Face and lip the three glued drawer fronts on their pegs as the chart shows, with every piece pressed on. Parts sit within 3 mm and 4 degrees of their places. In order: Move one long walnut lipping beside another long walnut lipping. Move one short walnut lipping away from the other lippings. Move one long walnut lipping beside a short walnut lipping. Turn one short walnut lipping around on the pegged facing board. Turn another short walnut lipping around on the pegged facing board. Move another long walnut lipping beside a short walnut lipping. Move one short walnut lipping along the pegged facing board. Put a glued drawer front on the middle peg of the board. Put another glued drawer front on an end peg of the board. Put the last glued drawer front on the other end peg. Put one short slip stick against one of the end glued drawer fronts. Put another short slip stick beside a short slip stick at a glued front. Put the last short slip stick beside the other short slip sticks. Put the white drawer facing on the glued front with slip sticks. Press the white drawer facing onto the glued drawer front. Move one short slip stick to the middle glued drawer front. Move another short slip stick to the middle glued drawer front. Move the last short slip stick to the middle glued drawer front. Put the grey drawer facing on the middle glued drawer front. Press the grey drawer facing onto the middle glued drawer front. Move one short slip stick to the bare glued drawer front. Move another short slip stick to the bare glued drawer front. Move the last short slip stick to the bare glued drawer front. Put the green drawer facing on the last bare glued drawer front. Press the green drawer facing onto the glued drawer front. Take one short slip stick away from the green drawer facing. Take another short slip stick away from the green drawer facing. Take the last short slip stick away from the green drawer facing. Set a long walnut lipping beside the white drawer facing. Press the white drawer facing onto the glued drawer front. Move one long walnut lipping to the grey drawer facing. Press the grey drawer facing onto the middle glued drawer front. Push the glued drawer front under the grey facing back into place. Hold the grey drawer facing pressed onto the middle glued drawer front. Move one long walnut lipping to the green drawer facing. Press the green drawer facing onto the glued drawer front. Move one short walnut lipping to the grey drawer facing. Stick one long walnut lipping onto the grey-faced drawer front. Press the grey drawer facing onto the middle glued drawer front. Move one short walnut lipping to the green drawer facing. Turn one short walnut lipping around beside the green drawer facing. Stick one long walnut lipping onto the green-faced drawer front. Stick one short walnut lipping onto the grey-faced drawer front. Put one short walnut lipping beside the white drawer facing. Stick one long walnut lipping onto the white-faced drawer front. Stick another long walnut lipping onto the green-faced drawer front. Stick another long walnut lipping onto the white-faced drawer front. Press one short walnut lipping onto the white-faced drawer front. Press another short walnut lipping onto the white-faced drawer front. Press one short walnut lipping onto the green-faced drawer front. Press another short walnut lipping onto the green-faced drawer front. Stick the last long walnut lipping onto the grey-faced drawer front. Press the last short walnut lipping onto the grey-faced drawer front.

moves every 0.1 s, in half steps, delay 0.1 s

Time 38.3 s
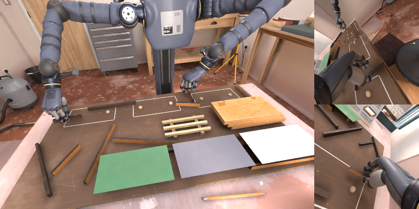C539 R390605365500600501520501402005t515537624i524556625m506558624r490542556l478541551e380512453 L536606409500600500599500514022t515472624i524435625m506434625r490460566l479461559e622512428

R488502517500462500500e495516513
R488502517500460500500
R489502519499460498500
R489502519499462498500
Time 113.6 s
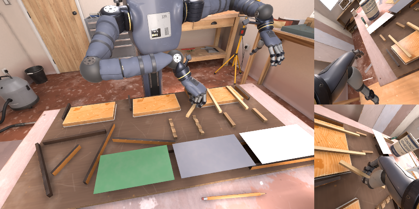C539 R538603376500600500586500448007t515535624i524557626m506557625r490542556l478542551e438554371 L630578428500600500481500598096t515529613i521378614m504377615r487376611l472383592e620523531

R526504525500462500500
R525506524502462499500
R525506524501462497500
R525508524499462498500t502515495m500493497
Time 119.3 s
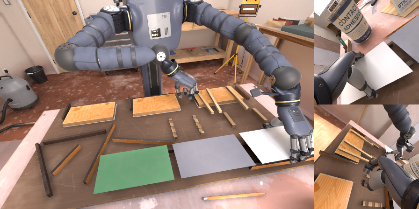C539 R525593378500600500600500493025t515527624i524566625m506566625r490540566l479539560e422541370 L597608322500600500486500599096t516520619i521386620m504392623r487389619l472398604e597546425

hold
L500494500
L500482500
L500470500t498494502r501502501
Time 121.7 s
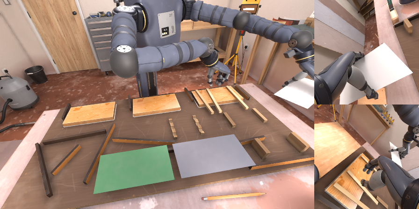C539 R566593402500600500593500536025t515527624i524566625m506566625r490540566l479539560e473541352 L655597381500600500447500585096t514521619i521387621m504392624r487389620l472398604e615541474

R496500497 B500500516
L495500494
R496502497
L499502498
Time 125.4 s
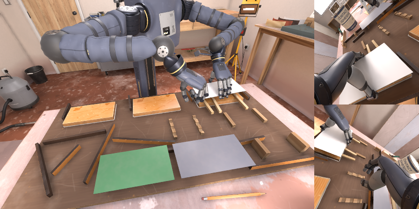C539 R528582357500600500599500490025t515527624i524566625m506566625r490540566l479539560e424529359 L568605402499600499486500599096t515520618i521388621m504392624r487390620l472398604e616552491

L501522497494502505500m500499500
L502520499t499499500i500504502
L502516499
L500510500t499500499
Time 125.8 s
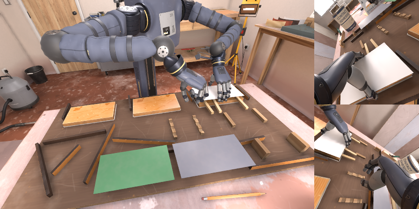C539 R528582357500600500599500490025t515527624i524566625m506566625r490540566l479539560e424529359 L568609402495600496487503599096t514522618i521388621m505391624r487390620l472398604e615555493

L498506501501500502500m499501500r501501500
hold
Li500504501
hold
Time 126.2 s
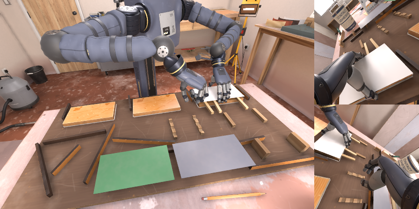C539 R528582357500600500599500490025t515527624i524566625m506566625r490540566l479539560e424529359 L568610402495600496487503599096t514523616i521387621m504390623r487390620l472398604e615555493

hold
R517510507500496500500 Lt500499501i500502501r499500500
R535522516500490500500 Lt500499500i500500501m500501500r499500500l500499500
R552534524501484502500 L501504502501498497500t500501500i500499500m500499500r500499500
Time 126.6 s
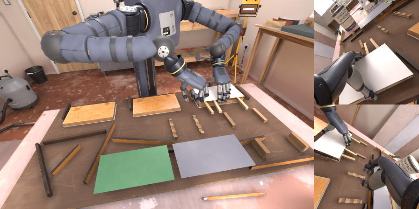C539 R529582357500600500600500491025t515527624i524566625m506566625r490540566l479539560e426530359 L568610402495600496487503599096t514523616i522388621m504390623r487390620l472398604e615555493

R563542529500480500500e566516472 L501504502502498495500t499502499i500498499m500498499r501498499l500498499
R567548532500480500500e572520474 L501504502505498496500t499503498i500496497m500497498r501497498l500497499
R567550532500480500500e574520478 L500504500503498496500t500503498m500497498r500497497
R563554529500480500500e570526484 L500504500502498495500i500498498m500498498
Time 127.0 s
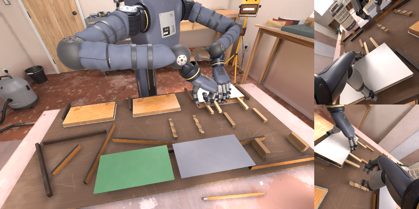C539 R544592364499600500600501507025t515527624i524566625m506566625r490540566l479539560e444535352 L569610402498600498486501599096t513526615i522384619m504387622r488387618l472396603e615555492

R555552527499482498500e562526490 L498502501502500495500t501499501i500497498m500495497r500495497l500496497
R536548518499490498500 Lt502497502i500498498m500495497r500495497l500489492
R515540508499496498500 L500502500502500499500t501498501l500489492
R505522502
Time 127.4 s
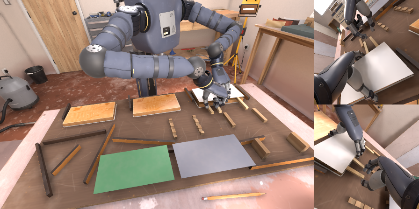C539 R554602369499600500599501517025t515527624i524566625m506566625r490540566l479539560e453539351 L569611402500600499485501599096t514525615i522381617m504383619r487383615l473394601e614555491

R501510502 Li499500500l499495495
R501504502500500500500
hold
hold
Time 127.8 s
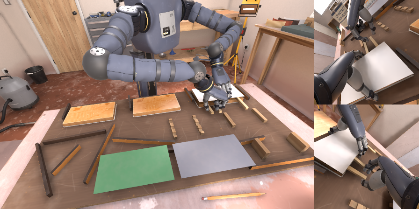C539 R554605369500600500598500518025t515527624i524566625m506566625r490540566l479539560e454541351 L569611402501600500485500599096t515524615i521381616m504381618r487381614l473386595e614555491

hold
R500506500 Lt500494504i500510506m500509505r500508505l499508506
R500510500 Lt500491506i500508505m500504502r500506504l499503503
R500512500 Lt501497502i500503501m500502500r500506504l499503502
R500512500 Lt501498500m500498498
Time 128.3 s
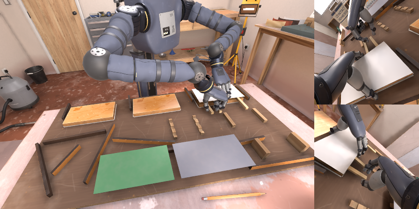C539 R554606369500600500598500518025t515527624i524566625m506566625r490540566l479539560e454541351 L569610402501600500485500599096t514522618i521385620m504386621r487386618l472393600e614555491

R500512500 Lr500501500
R500512500 Lt500497501i500502501m500501501r500501500l500499499
hold
L500500500r501500500
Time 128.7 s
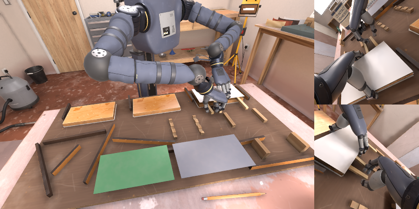C539 R555608369500600500598500518025t515527624i524566625m506566625r490540566l479539560e455542351 L569611402501600500485500599096t515520618i521385619m504385620r487387618l473395602e614555491

L500496500
L500492500r500501500
R500504500 L500492500
L500496500
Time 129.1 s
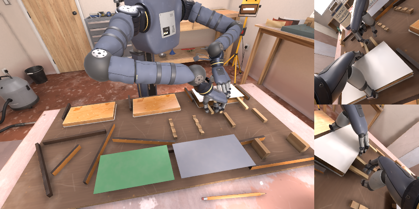C539 R554608369500600500598500518025t515527624i524566625m506566625r490540566l479539560e455542351 L569609402501600500485500599096t515520618i521385619m504386620r488387618l473395602e615554490

hold
L500500500r500499500
hold
hold
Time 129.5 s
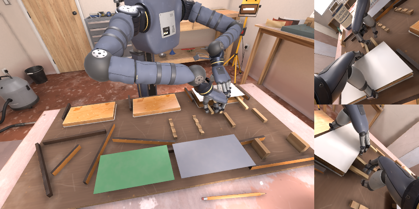C539 R554608369500600500598500518025t515527624i524566625m506566625r490540566l479539560e455542351 L569609402501600500485500599096t515520618i521385619m504386620r487386618l473395602e615554490

Rt500504500i500495500m500496500 Li500503502l499498499
Rt500505500m500495500
Rt500505500i500495500m500495500
Rt500504500i500494500m500495500 Lt500498501m500501501r500501500
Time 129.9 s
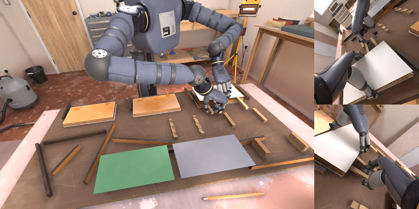C539 R554608369500600500598500518017t515531624i524562626m506562625r490540566l479539560e455542351 L569609402501600500485500599096t515520618i521385619m504386620r487386618l472394601e615554490

Rt500504500i500495500m500495500
Rt500504500i500495500m500495500
Rt500501500i499499500m500499500
Rt501510497i498494498m500496498r500500499l500500499
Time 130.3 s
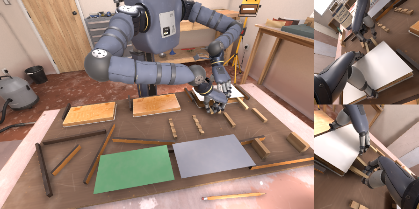C539 R555608369500600500598500518010t515533625i524558626m506558626r490540566l479539560e455542351 L569609402501600500485500599096t516519619i521385619m504387621r487386617l472394601e615554490

Rt502520492i498490496m500492495r500500497l500500497
Rt502522491i498489495m500490494
Rt502521492i498488495m499490495r500500497
Rr500500497l501501498
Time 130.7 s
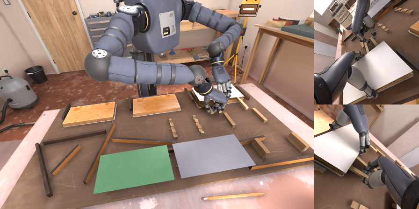C539 R554608369500600500598500518007t515535624i524557625m507557625r490540563l479540557e455542351 L569609402501600500485500599096t516519619i521385619m504387621r487386617l472394601e615554490

R499500498t503523491i497487495m499489495l501501498
R501498488r500500497l501501498
R505494473i498488496r500500497l500500498
R509496451
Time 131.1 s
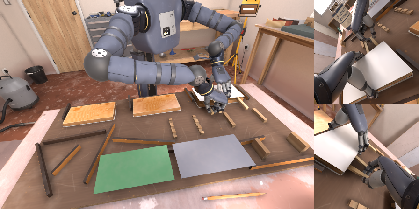C539 R555607367500600500598500518007t515535624i523557625m507557625r490540560l479541555e454542351 L569609402501600500485500599096t516519619i521385619m504387621r487386617l472394601e615554490

R512500429t503521492i498489496r500501497l500500498
R515500417t502520493m499490496l500501498
R515500412t502519493i497491496m499491496
R510500415t502518494r499501499l500501499
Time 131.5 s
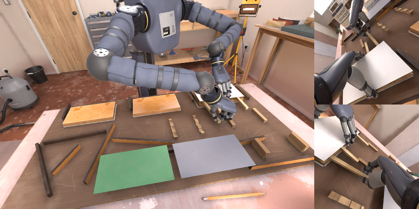C539 R557607352500600500598500518007t515535624i524556626m507557625r490541557l479541552e457542351 L569609402501600500485500599096t516519619i521385619m504387621r487386617l472394601e615554490

R495498422t502517494i498491497m499492496r499501499l500501499
R455490453t502516494i499491497r500502499e467486501
R413484487m499493497e417474507
R393482503499502498500e396470515
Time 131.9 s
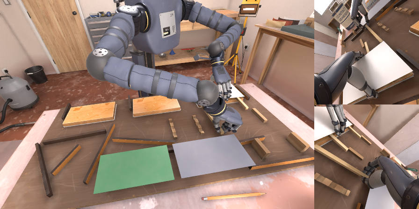C539 R552605338500600500598500518007t515535624i524557626m506557625r490542556l478542551e456542351 L569609402500600500485500599096t516519619i521385619m504387621r487386617l472394601e615554490

R389484510
R391490513
R395494518501502502500
R394496520
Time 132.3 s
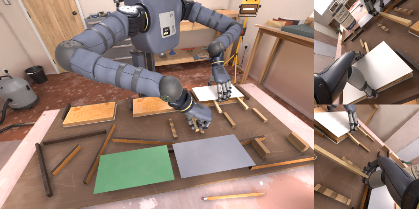C539 R528602340501600499599499517007t515535624i524557626m506557625r490543556l478542551e434536355 L569609402500600500485500599096t516519619i521385619m504387621r487386617l472394601e615554490

R392498524
R393500528
R394504529
R396508533
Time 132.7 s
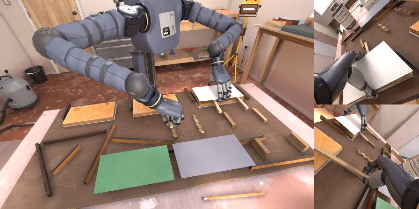C539 R502601347500600499599500516007t515535624i524557626m506557625r490543556l478542551e410526369 L569609402500600500485500599096t516519619i521385619m504387621r487386617l472394601e615554490

R398512537502502499500
R400514537e441462571
R407516537
R434524528501500502500
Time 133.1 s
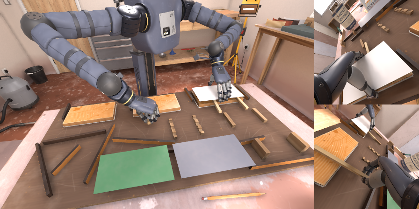C539 R480603354501600499599499515007t515535624i524557626m506557625r490543556l478542551e398517384 L569608402501600500485500599096t516519619i521385619m504387621r487386617l472394601e615554490

R460532517
R483526506
R494512501
hold
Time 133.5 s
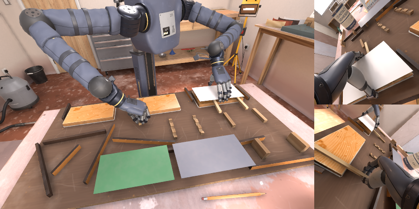C539 R474608357500600500599500515007t515535624i524557626m506557625r490543556l478542551e396517386 L569609402501600500485500599096t516519619i521385619m504387621r487386617l472394601e615554490

hold
R500502500
hold
Rt502513496i498493497m500494497
Rt501504499i499498499m500498499
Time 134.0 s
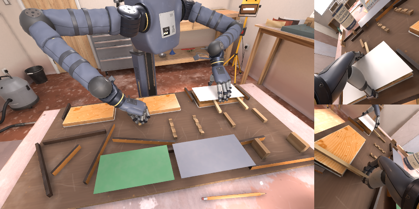C539 R474608357500600500599500515007t515535624i524557626m506557625r490543556l478542551e396517386 L569609402501600500485500599096t516519619i521385619m504387621r487386617l472394601e615554490

R500500500t500499500i500501500m500501500
Rt500498500i500502500m500502500
R500498500t500497500i500503500m500503500
R507482501t500496500i500504500m500504500
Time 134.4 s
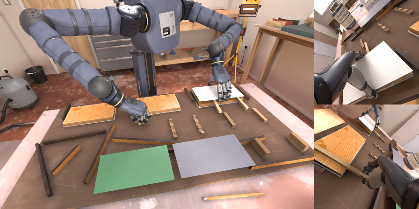C539 R474608357500600500599500515011t515533624i524558626m506559625r490543556l478542551e396516386 L569609402501600500485500599096t516519619i521385619m504387621r487386617l472394601e615554490

R520466504t500494500i500508500m500507500r500500503l501498502
R546462509500502500500t500496500r500499504l500499503
R572468511i500504500r500498507l500499504 L501502502
R591480513500502500500r499499504l500499503
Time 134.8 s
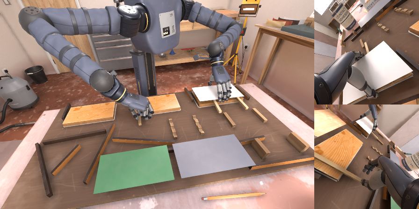C539 R479601358500600500599500514023t515528624i524565626m506565625r490542558l479541553e397515386 L568608402501600500485500599096t516519619i521385619m504387621r487386617l472394601e615554490

R598492514500504500500r499500504l501497504
R601496515r500500502l501498503
R601498515500504500500r500500502l500499504
R599498516r500500502l500500502
